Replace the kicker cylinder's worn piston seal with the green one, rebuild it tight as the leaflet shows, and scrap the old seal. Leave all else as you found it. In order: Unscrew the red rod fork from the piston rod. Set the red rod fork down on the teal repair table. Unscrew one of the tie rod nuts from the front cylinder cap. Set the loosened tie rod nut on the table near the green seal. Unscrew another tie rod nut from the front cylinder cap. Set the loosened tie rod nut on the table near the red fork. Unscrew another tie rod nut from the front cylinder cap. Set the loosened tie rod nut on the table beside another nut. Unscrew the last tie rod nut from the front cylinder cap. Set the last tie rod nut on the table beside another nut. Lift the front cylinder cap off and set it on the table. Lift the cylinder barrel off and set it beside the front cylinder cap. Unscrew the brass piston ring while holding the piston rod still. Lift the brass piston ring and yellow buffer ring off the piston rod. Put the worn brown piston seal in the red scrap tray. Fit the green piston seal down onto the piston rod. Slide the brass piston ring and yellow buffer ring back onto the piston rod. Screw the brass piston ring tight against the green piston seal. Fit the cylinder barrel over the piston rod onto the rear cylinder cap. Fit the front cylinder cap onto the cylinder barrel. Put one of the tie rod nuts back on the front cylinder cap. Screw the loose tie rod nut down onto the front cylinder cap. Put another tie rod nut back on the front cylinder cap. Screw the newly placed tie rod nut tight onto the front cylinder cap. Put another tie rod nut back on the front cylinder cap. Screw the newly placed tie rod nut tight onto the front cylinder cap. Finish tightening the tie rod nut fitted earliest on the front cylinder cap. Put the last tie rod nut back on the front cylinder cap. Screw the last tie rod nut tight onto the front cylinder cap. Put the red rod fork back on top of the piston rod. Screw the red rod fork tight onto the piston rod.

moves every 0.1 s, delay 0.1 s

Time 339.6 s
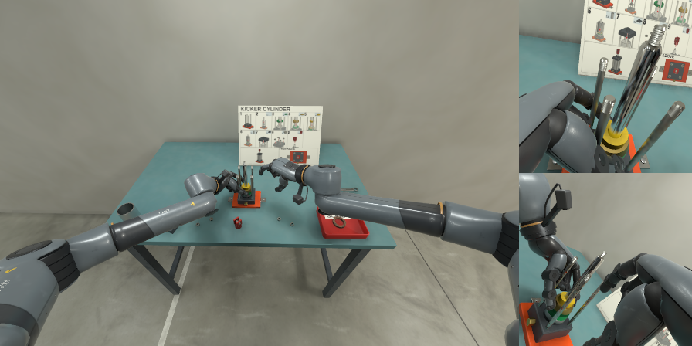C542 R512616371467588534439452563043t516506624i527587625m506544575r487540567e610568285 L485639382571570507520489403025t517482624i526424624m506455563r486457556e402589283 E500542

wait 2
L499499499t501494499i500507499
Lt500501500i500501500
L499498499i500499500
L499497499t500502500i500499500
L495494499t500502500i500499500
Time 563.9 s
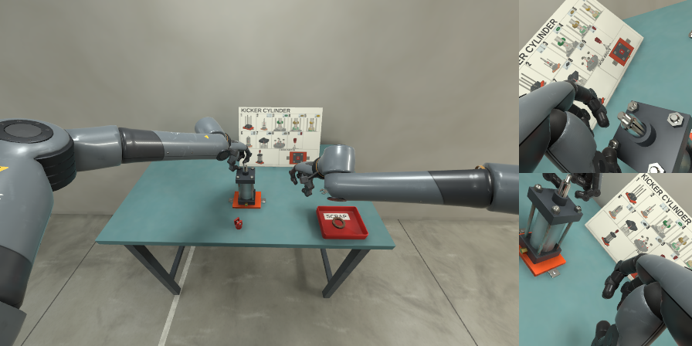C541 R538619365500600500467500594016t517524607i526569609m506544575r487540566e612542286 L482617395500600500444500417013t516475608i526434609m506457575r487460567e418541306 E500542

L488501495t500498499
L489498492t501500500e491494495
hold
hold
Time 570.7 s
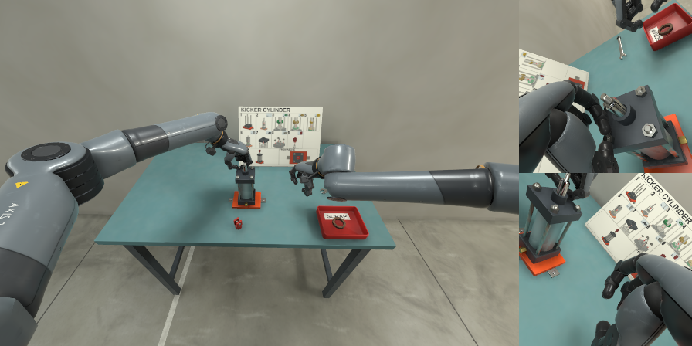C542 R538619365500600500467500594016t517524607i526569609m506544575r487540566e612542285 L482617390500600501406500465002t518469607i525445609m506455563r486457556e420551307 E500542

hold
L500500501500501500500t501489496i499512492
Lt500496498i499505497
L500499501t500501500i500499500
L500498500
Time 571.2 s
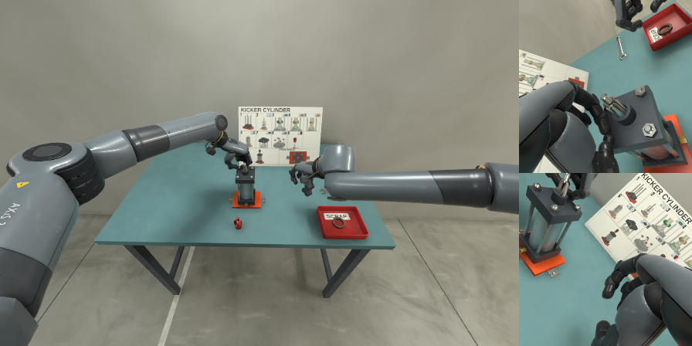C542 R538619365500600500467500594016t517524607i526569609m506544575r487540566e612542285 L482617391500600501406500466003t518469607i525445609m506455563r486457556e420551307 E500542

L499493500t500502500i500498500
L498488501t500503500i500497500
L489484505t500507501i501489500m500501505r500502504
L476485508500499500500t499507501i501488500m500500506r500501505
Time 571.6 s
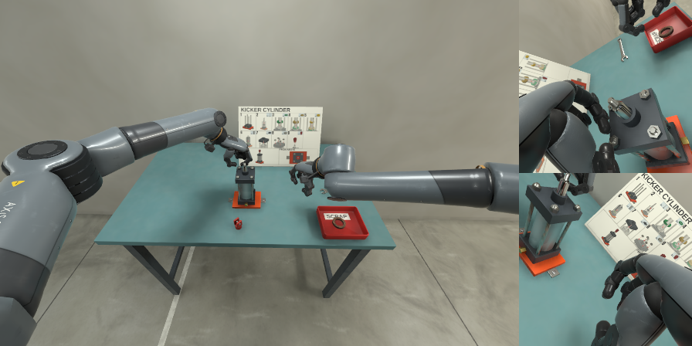C542 R538619365500600500467500594016t517524607i526569609m506544575r487540566e612542285 L480613391500600501406500466009t518473607i525441609m506456564r486457557e419550307 E500542

L461488508500495500500t500504500m500499507r500501505e486492494
L450493503500490500500t499500500m500500506r500501506
L449496490500482500500t500499500m500501505
L454499475500476500500r500501504
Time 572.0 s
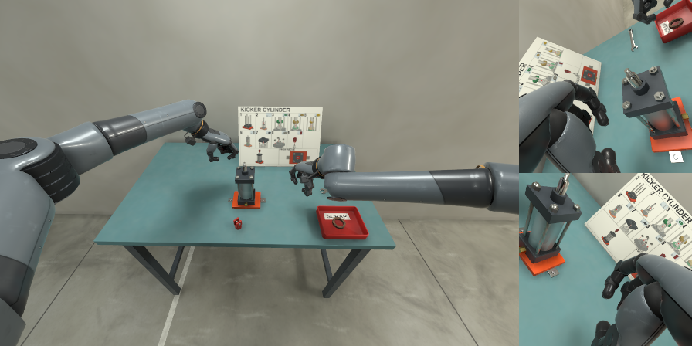C542 R538619364500600500467500594016t517524607i526569609m506544575r487540566e612542285 L461609392499600501413500452016t517476608i526432609m506456573r487459564e408546300 E500542

L461500465500473500500m500500502
L468500462500473499500
L473501462499473499500r500500501e469476458
L474503463499473499500
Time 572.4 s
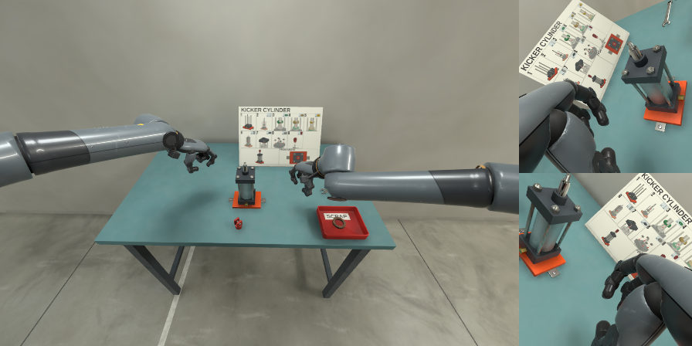C542 R538619365500600500467500594016t517524607i526569609m506544575r487540566e612542285 L446610377499600501439500421016t517476608i526431609m506456575r487460566e390536283 E500542

L478509468499477499500
L482516474499482499500
L490518485500489499500
L496516494500495500500
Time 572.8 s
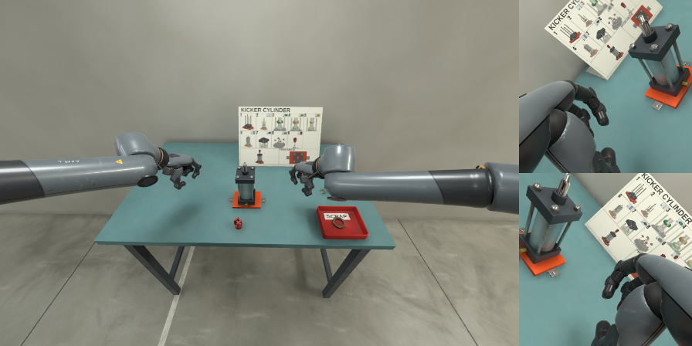C541 R538619365500600500467500594016t517524607i526569609m506544575r487540566e612542285 L438615366500600501463501407016t517476608i526431609m506456575r487459567e384536272 E500542

L499510499
hold
hold
L500500500
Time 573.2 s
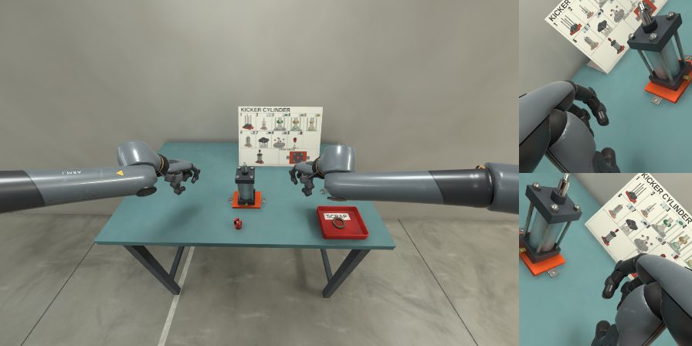C542 R538619364500600500467500594016t517524607i526569609m506544575r487540566e612542285 L438618366500600500464500407016t517476608i526431609m506456575r487459567e383537272 E500542

hold
Lt500502503i500496505m500500504r500501501
Lt499511512i501484514m500498520r500501513
Lt499525515i502471515m500477541r500491537
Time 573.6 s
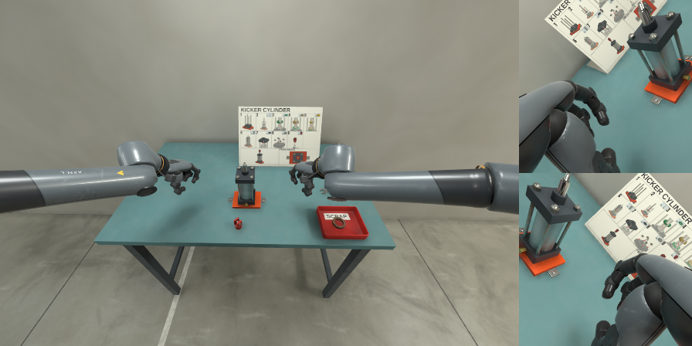C542 R538619364500600500467500594016t517524607i526569609m506544575r487540566e612542285 L438618366500600500464500407022t517479612i526425616m506457581r487461570e383537272 E500542

Lt500530511i502472509m500445544r497455552
Lt501525503i502480500m500446528r495439540
Li501491498m500460508r496449516
Lm500482500r498473501
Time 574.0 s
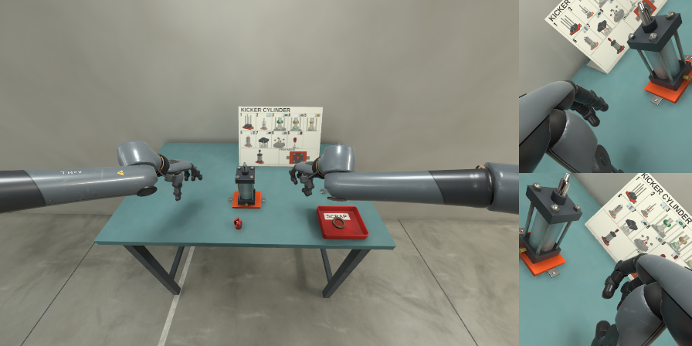C542 R538619365500600500467500594016t517524607i526569609m506544575r487540566e612542285 L438618366500600500464500407096t517511623i529395624m506401625r483406623e383537272 E500542

Lt500502499m500492499r499487498
L501500499t500498500i499507501m500503499r500500499
L506503494t500492501i499513501m500511499r501509499
L512506488t500487502i499515501m500512500
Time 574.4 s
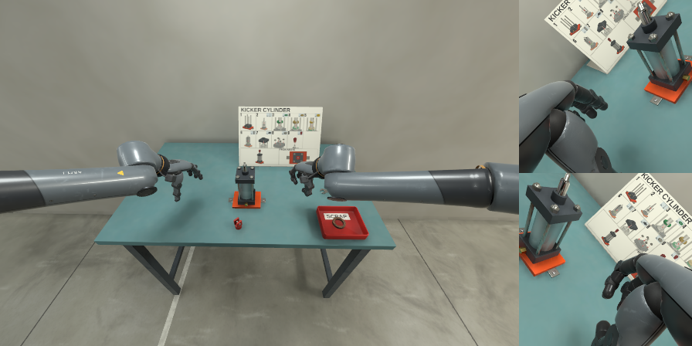C542 R538619365500600500467500594016t517524607i526569609m506544575r487540566e612542285 L439618365500600500464500407092t517509623i528402625m506399624r483400621e383537272 E500542

L520510482t499484501i499512500m500513500r501511500
L528513478t500486500i499512500m500513500r501511500
L538518475t500489500i499512500m500512500r501511500
L545522475t500488500i500505500m500512500r501511500e507517516
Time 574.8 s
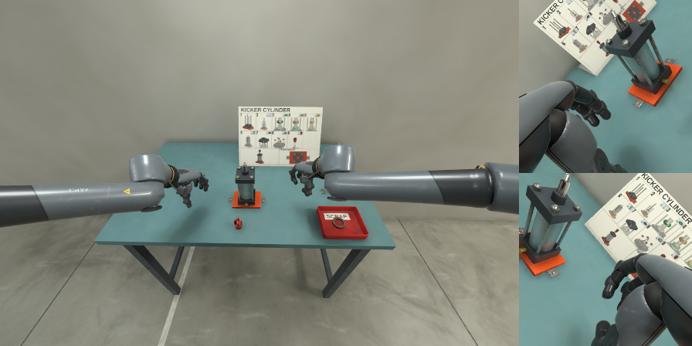C542 R538619365500600500467500594016t517524607i526569609m506544575r487540566e612542285 L450624356499600500464500407059t517492623i527418625m506415624r484414621e383542273 E500542

L549524480t500495500i500505500m500505500r500505500e511521523
L549525485t500497500i500503500m500504500r500505500e515525527
L545522492t500497500r500503500e519525528
L536518499t500494500i500503500m500502500e519520524
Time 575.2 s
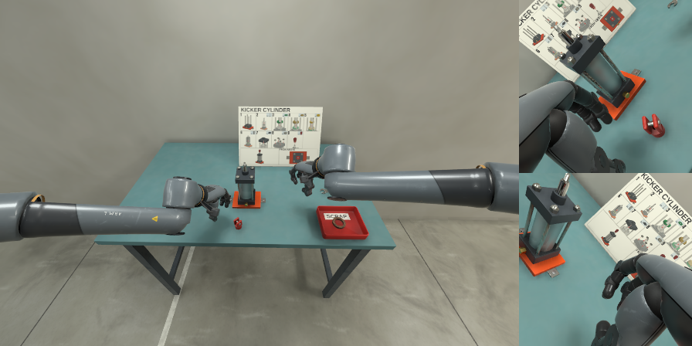C542 R538619365500600500467500594016t517524607i526569609m506544575r487540566e612542285 L471634350499600500464500407047t517486624i526423625m506422624r485422621e389551284 E500542

L527513501t500499500i500501500
L518509502t500495500i500503500m500502500
L509504501t500501500i500499500m500500501
L503501500500500499500i500499500m500499500
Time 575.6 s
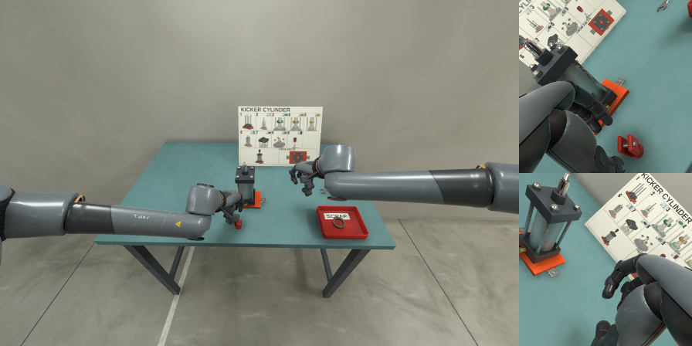C542 R538619364500600500467500594016t517524607i526569609m506544575r487540566e612542285 L479638350499600500464500407041t517481624i526425625m506424625r485422621e395556290 E500542

Lm500499500
hold
hold
Rt500498504i500504506
Rt500489512i501515514
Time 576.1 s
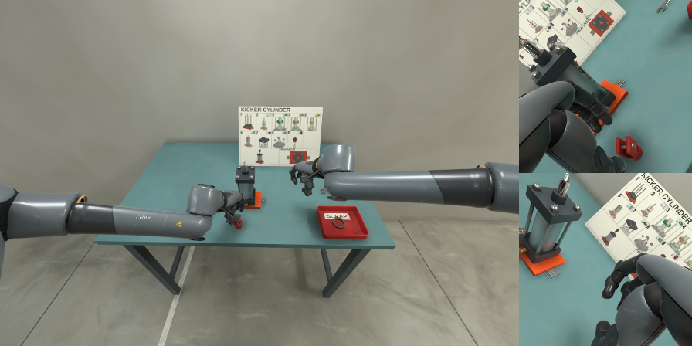C542 R538619365500600500467500594016t517524608i526569609m506544575r487540566e612542285 L480638350500600500464500407044t517483624i526423625m506423625r485422621e395556290 E500542

Rt500475515i502528515
Rt500469510i502527508
Rt501476503i502520500
hold
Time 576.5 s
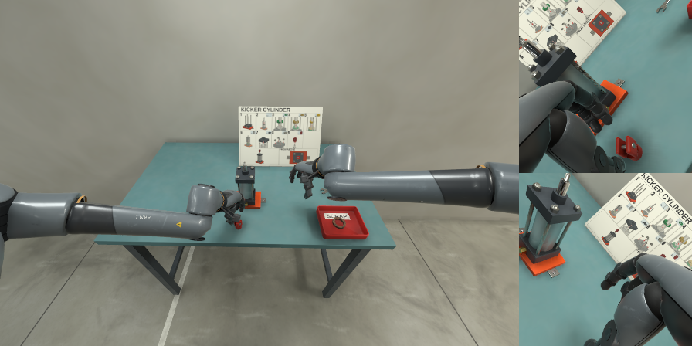C542 R538619365500600500467500594059t517496623i528599625m506544575r487540566e612542285 L480638350500600500464500407044t517483624i526423625m506423625r485422621e395556290 E500542

Rt500494499
hold
Ri500501500
Lt500499500i500501500m500501500r500502500
L500501500500504500500t500496500i500502500
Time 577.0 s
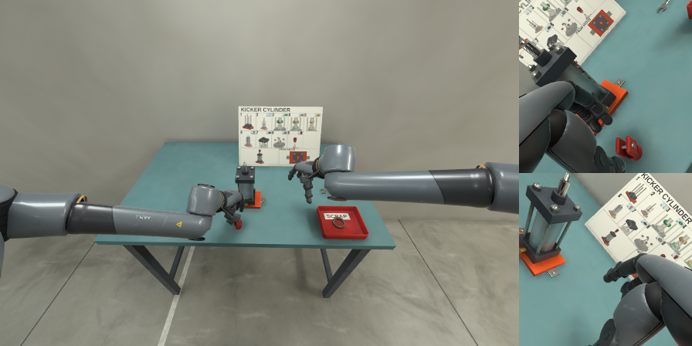C542 R538619365500600500467500594072t517487622i529606623m506544575r487540566e612542285 L479638350500600500464500407044t517483624i526423625m506423625r485423621e395556290 E500542

L500503500500510500500t500499500i500501500
L500505500500518500500t500496500i500503500m500501500
L501507499500524500500t500501500i500501500m500501500
L501510499500527500500t500501500m500501500
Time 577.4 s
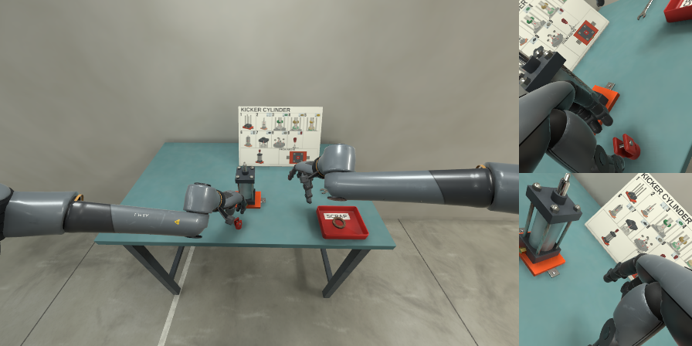C542 R538619365500600500467500594072t517487622i529606623m506544575r487540566e612542285 L480640350500600500442500418039t517480624i526426625m506424625r485424621e394554290 E500542

L501513499500528500500t500501500m500501500
L501517499500521500500
L501523500500511500500
L500525500
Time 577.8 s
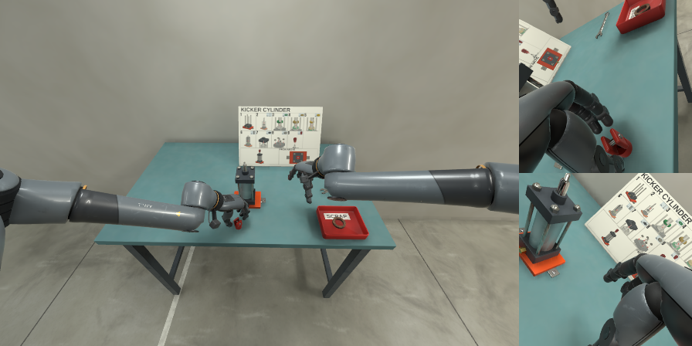C542 R538619365500600500467500594072t517487622i529606623m506544575r487540566e612542285 L480648350500600500421500439040t517481624i526426625m506425624r485424621e398552293 E500542

L499521499
L499513499
L500505500
hold
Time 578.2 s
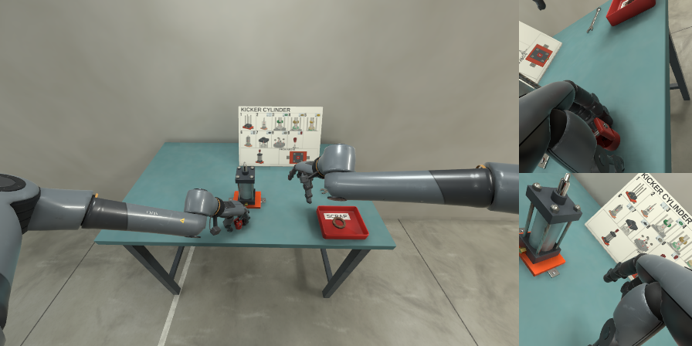C542 R538619365500600500467500594072t517487622i529606623m506544575r487540566e612542285 L480654350500600500420500440040t517481624i526426625m506425624r485424621e399557294 E500542

hold
Lt500499500i500501500m500501500r500502500
Lt500495500i500505500m500505500r501506500
hold
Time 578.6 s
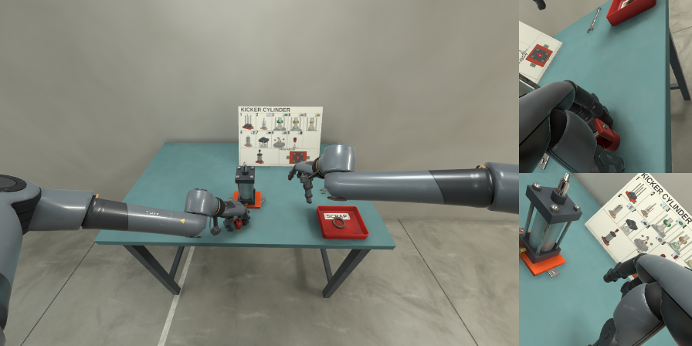C542 R538619365500600500467500594072t517487622i529606623m506544575r487540566e612542285 L480654350500600500420500440037t517480624i526427625m506427624r485427621e399557294 E500542

Lt500495500i500505500m500505500r501506500
Lt500495500i500505500m500505500r501506500
Lt500495500i500505500m500505500r501506500
Lt500495500i499505500m500505500r501506500
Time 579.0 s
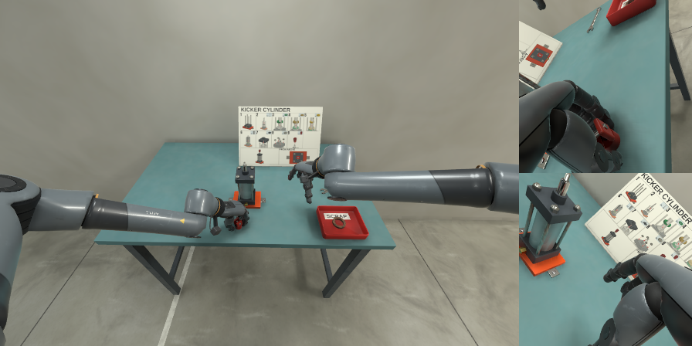C542 R538619365500600500467500594072t517487622i529606623m506544575r487540566e612542285 L480654350500600500420500440024t517474624i525433625m506433625r486434621e399557294 E500542

Lt500495500i499506500m500505500r501506500
Lt500495500i500501500m500505500r501506500
Lt500498500i500502500m500501500
Lt500494498i500504498
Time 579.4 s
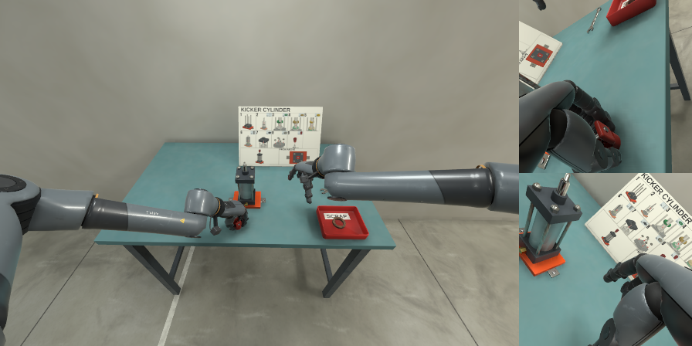C542 R538619365500600500467500594072t517487622i529606623m506544575r487540566e612542285 L480654350500600500420500440020t517472624i525435625m506437625r486441621e399557294 E500542

Lt501490497i499507498m500502499
Lt501488497
Lm500503498
Li499507498m500504498r500501500
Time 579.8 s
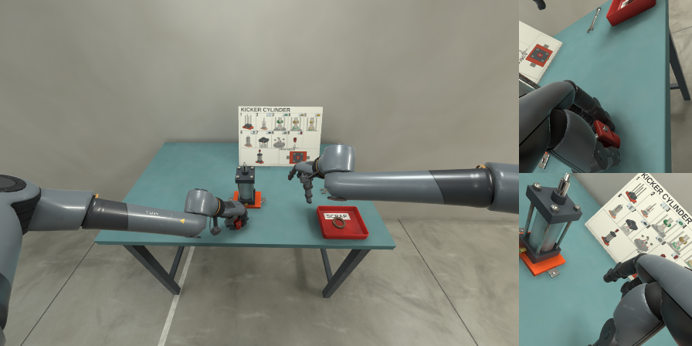C542 R538619365500600500467500594072t517487622i529606623m506544575r487540566e612542285 L480654350500600500420500440018t516471624i525436625m506436625r486442621e399557294 E500542

hold
hold
R498498502499501504500t500504501i499491501 L500492499e499491500
R495495504498503508500t500509502i499485502 L500483497500498500500e496488497
R492493507498504513500t500511501i499485501 L501473491500491500500e488491489
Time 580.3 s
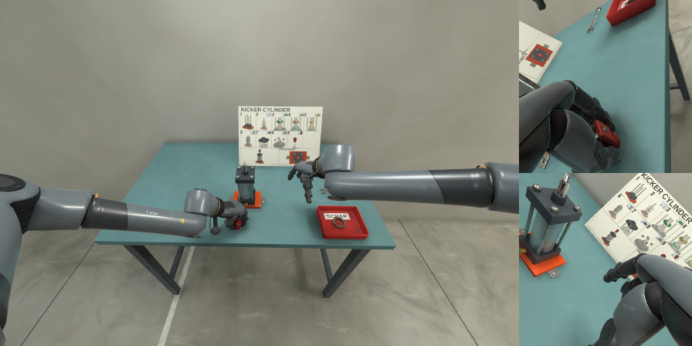C542 R537618365496600499468499595066t517489623i528600624m506544575r487540566e612541285 L480652350500600500420500439018t516471624i525436625m506436624r487443621e398554293 E500542

R489491509497505518500t500512500i499487500 L501465485500484500500e483494484
R486490510495507522500t500512500i499489500 L500455492500480500500e484488486
R484487513495508525500t500513500i499488500 L502446505500479500500e493478493
R484487515495509526500t500514500i499489500 L503443517500481500500
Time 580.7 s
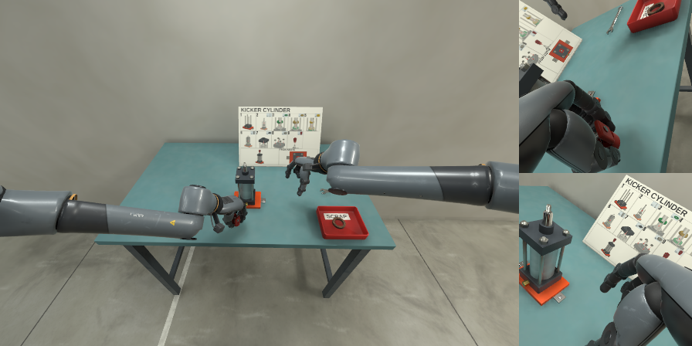C542 R531614369468595495477497597043t517504623i527583625m506544575r487540566e613544285 L480635346500600500437500422018t516471624i525436625m506436624r487443621e393549288 E500542

R485489515494509527500t500512500i500495500 L503445524500482500500
R483488515495508527500t500499500 L503446530500483500500
R482489514495508527500t500505500i499492499m500500499r500500499 L502448533500483500500
R482489513495509527500t500498500i500498500m500500501r500500501 L502453538500482501500e520479515
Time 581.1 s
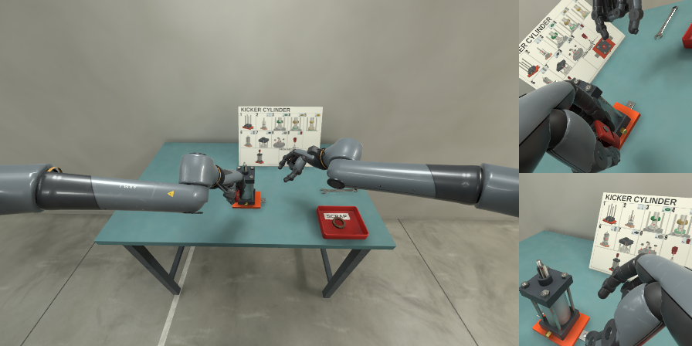C542 R522608375433574494490499599030t517514624i526576625m506544575r487540566e611550287 L481612357501600500460500408018t516471624i525436625m506436624r487443621e396539290 E500542

R482490513495509526500t500504500m500500501 L502459541500481501500e523482517
R485492512495507523500t500505499i500497499m500500499r500500501 L503471541500481500500t503489497e524490518
R488493510496506519500t500503500i500501500m500500499 L502483538501483500500e524498518
R490494507498505514500 L501493530501487501500e521500515
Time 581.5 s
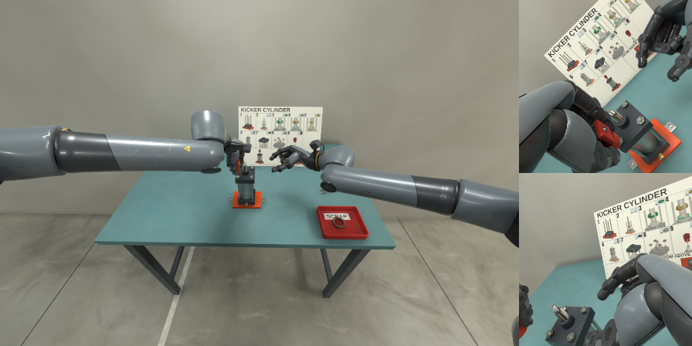C542 R514603381411545498501506600023t517518623i526571624m506544575r487540567e610563287 L482597373501600499487499401018t517471624i525436625m506436624r487443621e406534297 E500542

R493497504499504510500m500500501 L500499520501491501500
R497497502499502506500 L500501510
hold
hold
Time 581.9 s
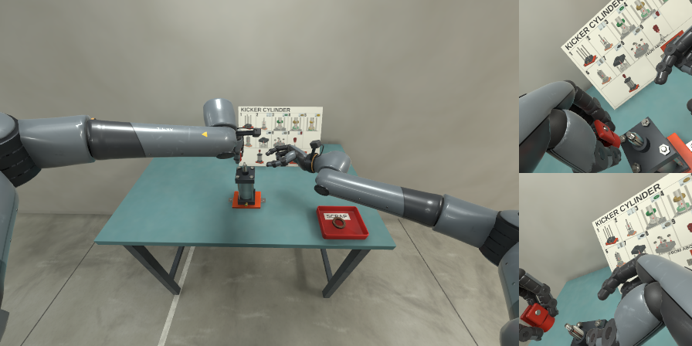C542 R512601383406534501504508600024t517518624i526573625m506544575r487540567e609569286 L482596381500600500498500400018t517471624i525436625m506436624r487443621e410535300 E500542

hold
L508503501
L516506502
L515509502
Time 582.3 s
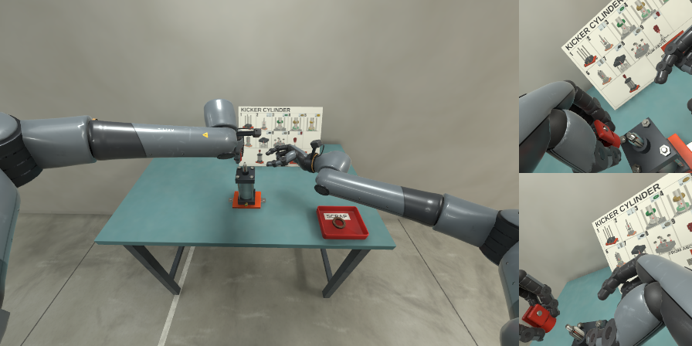C542 R512601383406534501504508600024t517518624i526573625m506544575r487540567e609569286 L485597381500600500498500400018t517471624i525436625m506436624r487443621e413536302 E500542

L509510501
L503509500
L501507499
L500505499
